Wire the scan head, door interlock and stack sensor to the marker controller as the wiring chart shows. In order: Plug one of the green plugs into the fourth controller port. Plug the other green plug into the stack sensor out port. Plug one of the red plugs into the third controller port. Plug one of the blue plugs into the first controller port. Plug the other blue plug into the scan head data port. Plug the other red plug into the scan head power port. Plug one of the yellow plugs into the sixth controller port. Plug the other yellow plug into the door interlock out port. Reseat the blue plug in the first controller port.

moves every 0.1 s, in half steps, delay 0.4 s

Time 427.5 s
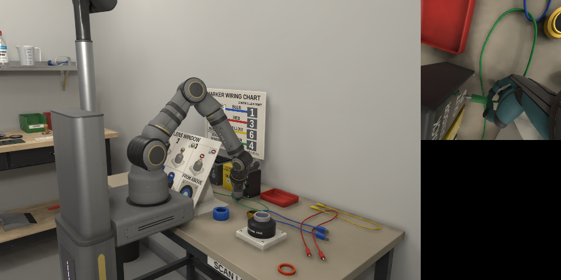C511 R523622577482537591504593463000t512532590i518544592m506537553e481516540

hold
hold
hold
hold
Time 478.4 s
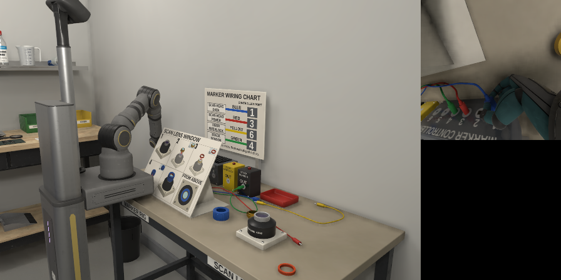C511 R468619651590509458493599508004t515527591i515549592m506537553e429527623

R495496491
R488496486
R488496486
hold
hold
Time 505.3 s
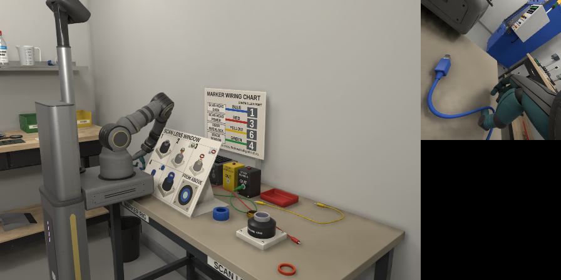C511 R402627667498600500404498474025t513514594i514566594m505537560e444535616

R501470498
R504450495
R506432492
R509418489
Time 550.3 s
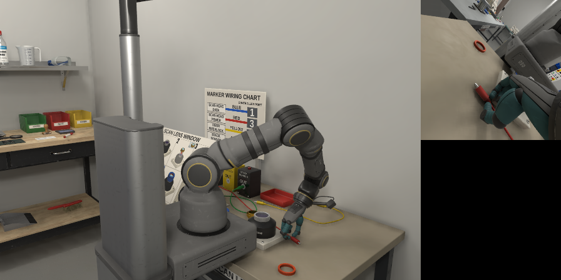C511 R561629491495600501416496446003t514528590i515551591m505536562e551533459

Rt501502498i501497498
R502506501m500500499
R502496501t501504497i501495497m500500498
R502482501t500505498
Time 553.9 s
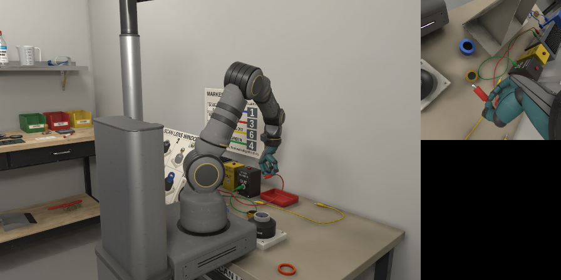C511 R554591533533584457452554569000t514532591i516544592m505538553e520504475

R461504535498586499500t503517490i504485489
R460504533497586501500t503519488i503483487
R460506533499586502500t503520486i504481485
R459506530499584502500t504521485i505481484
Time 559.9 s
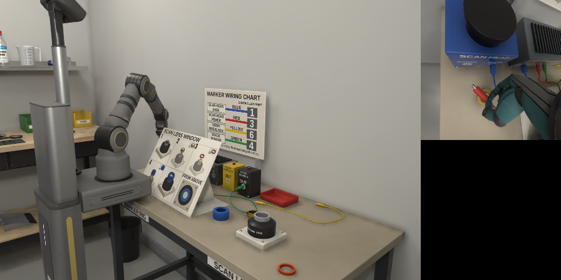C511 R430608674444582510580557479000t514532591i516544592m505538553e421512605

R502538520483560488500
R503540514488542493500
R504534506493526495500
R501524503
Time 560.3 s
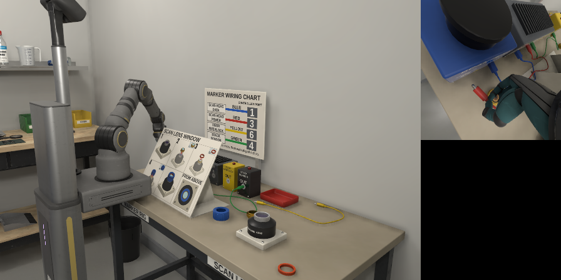C511 R429613680458588524570548447000t514532591i516544592m505538553e417519615

R502512501t503518488i504483487
R502504501500502500500t503514492i503487491m500501499
Rt502511494i502489493
hold
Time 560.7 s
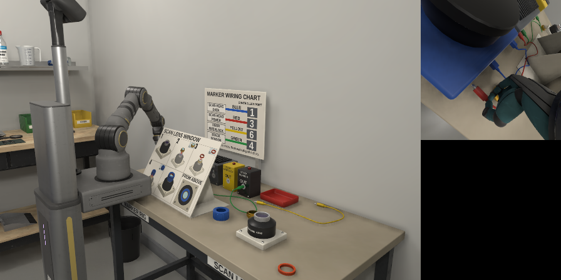C511 R430620683470592526553539425000t514532591i516544592m505538553e415527622

hold
R506494501505496493500
R511490505512492488500
R511490505513492486500
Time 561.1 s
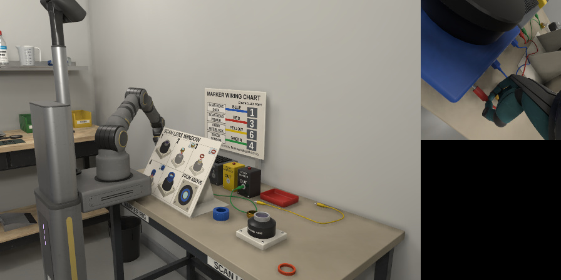C511 R430621684471592527552539424000t514532591i516544593m505538552e415528622

R508494501508494491500
hold
hold
hold
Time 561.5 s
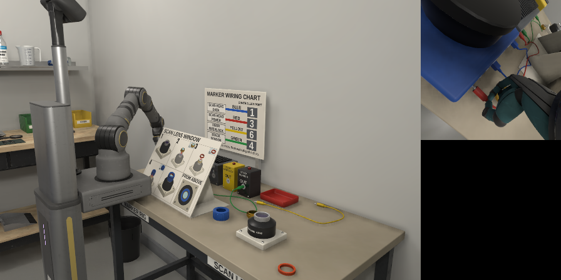C511 R431620684473592529555539427000t514532591i516544593m505539552e415527622

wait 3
R502498501497500501500
R504498502497502503500
R508498506
R510500507
R512498507
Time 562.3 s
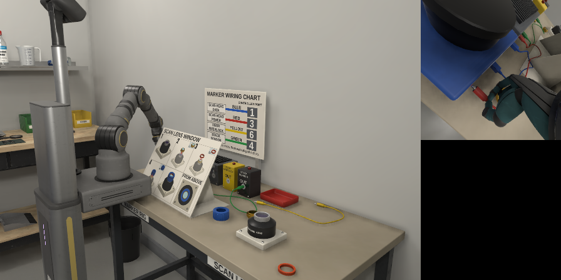C511 R432620684475592531558539429000t514532591i516544593m505539552e414525621

R510498507
hold
Rt502513492i502487491m500499501
Rt503515490i503485489
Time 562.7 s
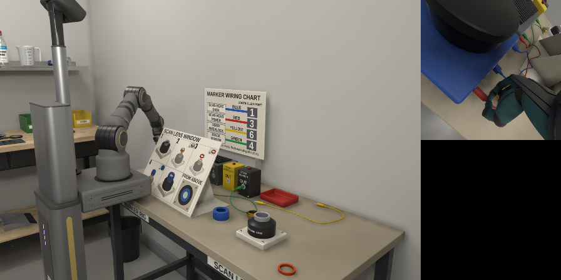C511 R432620685475592530557539428000t514532591i516544593m505539552e414527622

Rt504517489i503484487
Rt504519487i504482485
Rt505521486i505481484
Rt505521485i505480483
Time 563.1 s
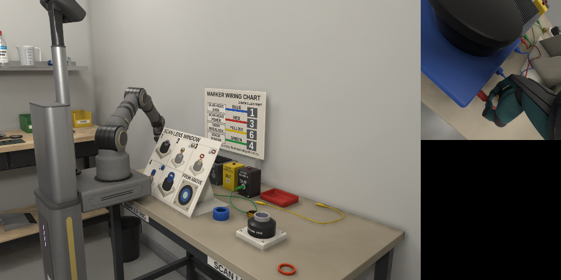C511 R433620686475592529557539427000t513532591i516544593m505539552e415528622

R507500503
R513500506
R516500509
R519498511
R519498512
R518498510
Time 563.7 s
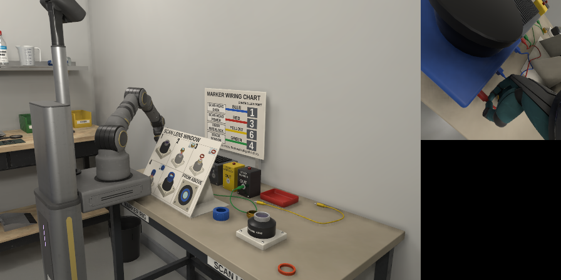C511 R433620686475592529557539428000t513532591i516544593m505538553e415528622

hold
R509498504
R504498500
R502498496
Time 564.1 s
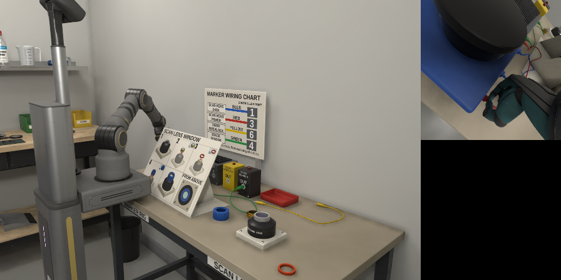C511 R434620687474592529557539427000t513532591i516544593m505538553e415529623

R498498495
hold
hold
Rt504519487i504482485
Rt504518488i504483486
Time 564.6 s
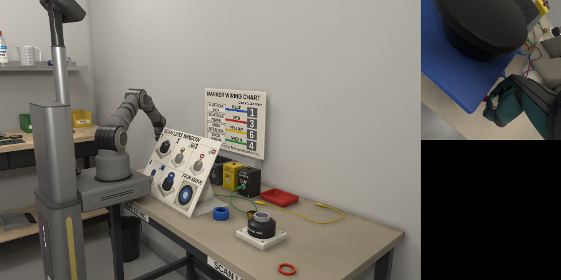C511 R435620687475592530557539427000t513532591i516544593m505538553e415529623

Rt505520486i505481484
Rt505521484i505480482
Rt505520486i505481484
Rt504512491i503489490m500500502
Rt502500498i500502497m500499506
Rt501494500i499508499m500499508
Rt501493500i499509499m500499507
Rt501493501i499508501
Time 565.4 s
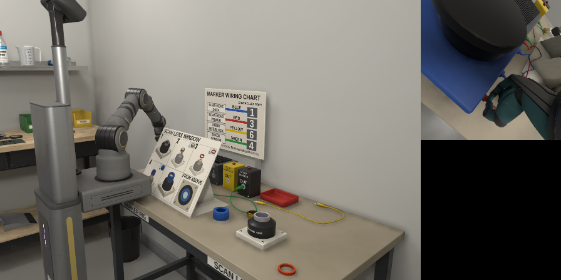C511 R434620687475592530557539427000t513532591i516544593m505538553e415528623

Rt500497500i499503500
Rm500500501
R503490497i500499500m500500501
R508474492
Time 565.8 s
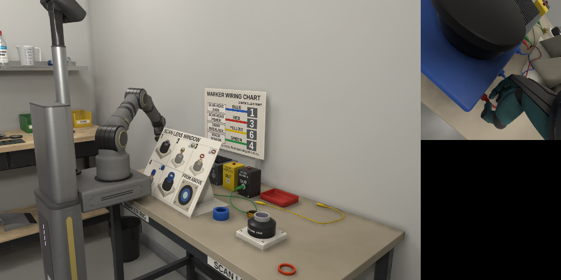C511 R434620687475592529557539427002t514529590i515550591m505536560e415528623

R511452485t500498500i500502500
R517430475501500498500e506456466
R529422454498500495500
R549432421497500492500
R570454393495500487500
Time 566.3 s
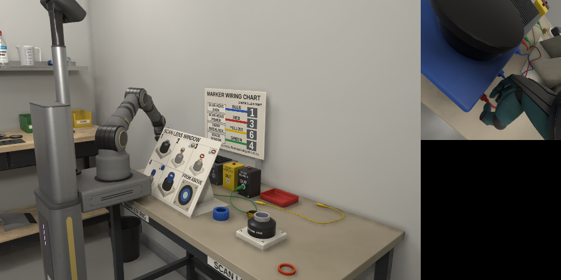C511 R434619686475592530557539427007t515526590i515553591m505536562e415528622

R589476375493502486500
R597492372494500484500
R598506379493500486500
R590518393494500489500
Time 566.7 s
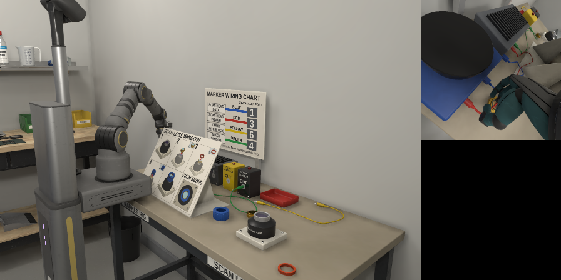C511 R438608681477593529558538427010t514524590i515555591m505536562e415520616

R576532415493500491500
R560542437
R541544461498500495500
R525540478
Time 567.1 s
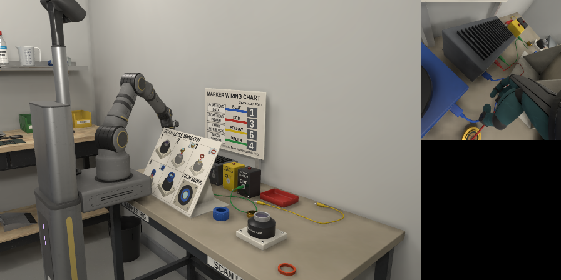C511 R453605662484595527560531426010t515524590i515555591m505536562e416511605

R513528490
R507518494
hold
hold
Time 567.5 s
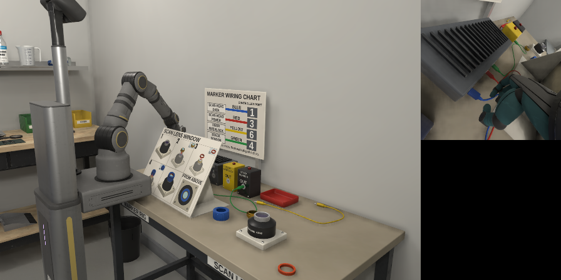C511 R462610651488596525561527426010t515524590i515555591m505536562e418510604

hold
R499514502498502499500
R498528506
R497534507
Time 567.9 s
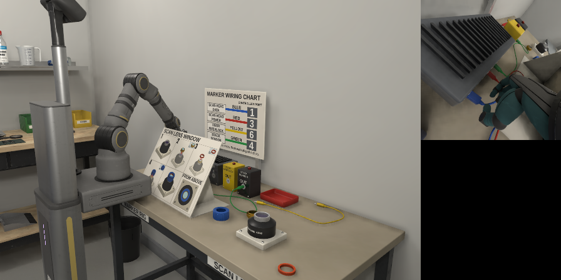C511 R465615649489596525562526426010t515524590i515555591m505536562e419512605

R499530508
R500520504
hold
hold
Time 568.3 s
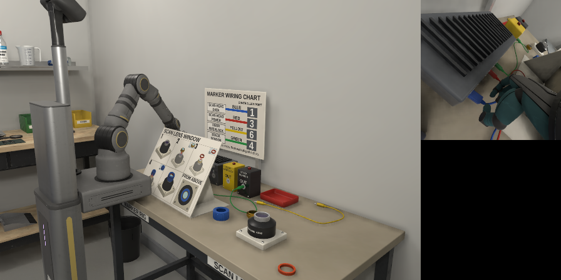C511 R464617649489596524561525425010t515524590i515555591m505536562e420513606

hold
Rt500503500i500498500
Rt500505500i500495500
hold
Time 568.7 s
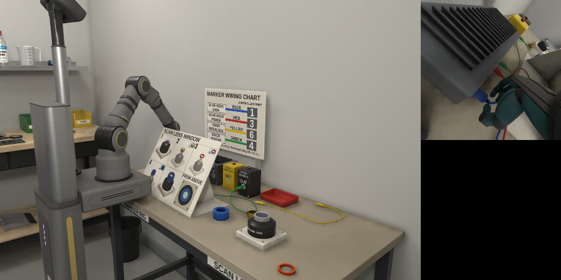C511 R464620650489597524561525425010t515524590i515555591m505536562e420515609

Ri500495500
Ri501495500
Rt500496500i501495500
Ri501495500
Ri500495500
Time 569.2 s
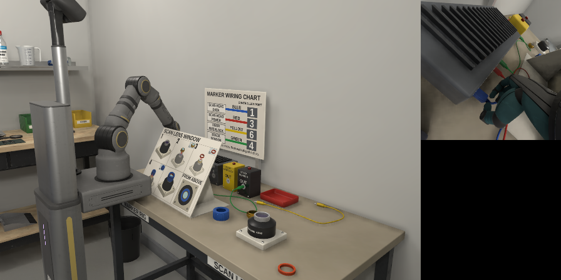C511 R464621650489597524561525425005t515527590i515552592m505536562e420515609

Ri500495500
Ri500495499
Rt500503499i500498498
Rt501510496i502492494m500500498
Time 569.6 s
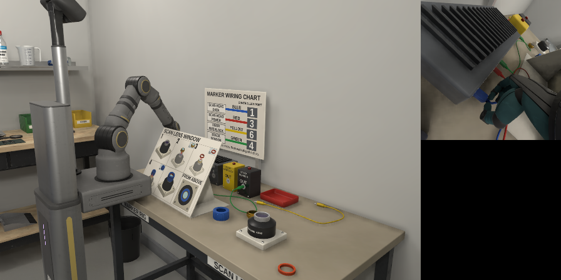C511 R464621650489597524561525425003t515527590i516547592m505536562e420515609

Rt502518492i503487490m500500497
Rt502518491i503485489
Rt503519490i504484488m500500497
Rt503520489i504483487m500500497
